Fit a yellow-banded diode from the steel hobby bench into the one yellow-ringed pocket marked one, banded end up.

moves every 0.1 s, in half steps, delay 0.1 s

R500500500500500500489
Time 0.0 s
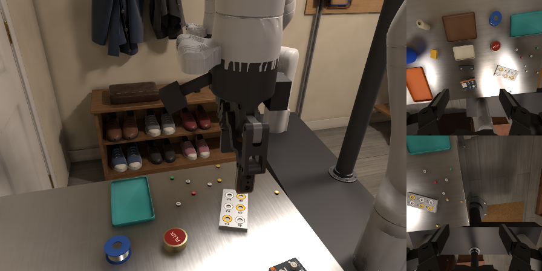C530 R512576434500600500485500599085e555481498 L514561335500600500485500599086e576479384

R500506494
R502514484500500500477
R503532466
R505550448500500500471
R505566435
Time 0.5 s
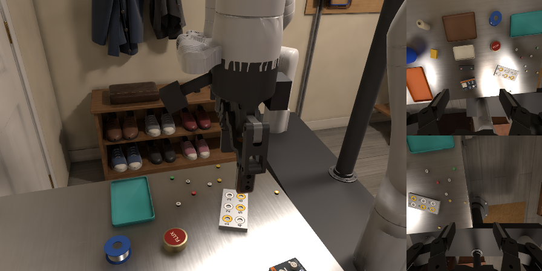C530 R512583427500600500485500599053e552484492 L514561335500600500485500599085e576479384

R508570425500500500487
R507572423
R506578430498500501486
R506576446
R504572462e494532455
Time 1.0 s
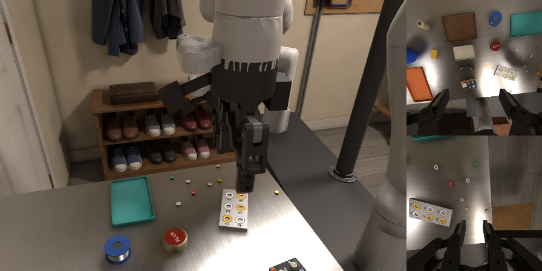C530 R514603408500600501485500599030e546495474 L514561335500600500485500599085e576479384

R502558478
R500544494
R500526500
R501514502
R498504501
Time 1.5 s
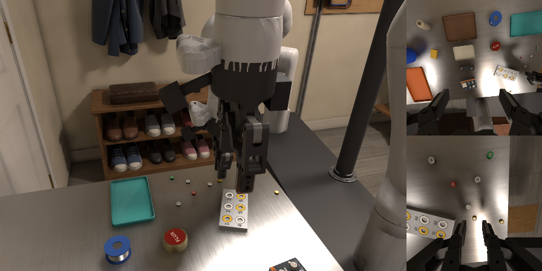C530 R515614406500600500485500599030e545498469 L514561335500600500485500599085e576479384

hold
hold
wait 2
R500508500
R500514500
R501522502
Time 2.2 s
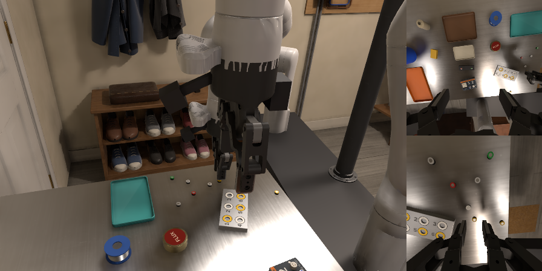C530 R515615405500600500485500599030e544499469 L514561335500600500485500599085e575479384

R500520500
R500516500
R500508500
hold
hold
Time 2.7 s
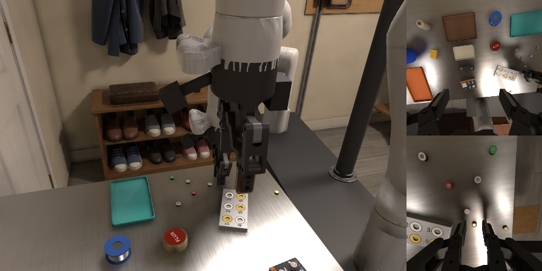C530 R515619406500600500485500599030e544500468 L514561335500600500485500599085e575479384

R500500500500500500470
hold
hold
hold
hold
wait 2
